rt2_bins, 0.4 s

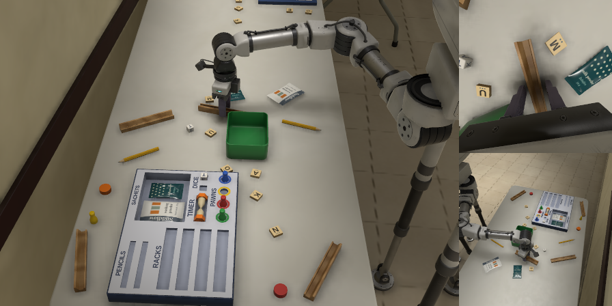R 749 -280 21, -1 0 -100, -25 -97 0, 39. Base. Camera 692 1018 1056, 2 -73 -69, -100 -4 1

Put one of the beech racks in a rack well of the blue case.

0 128 128 128 128 128 128 250 128 128 128
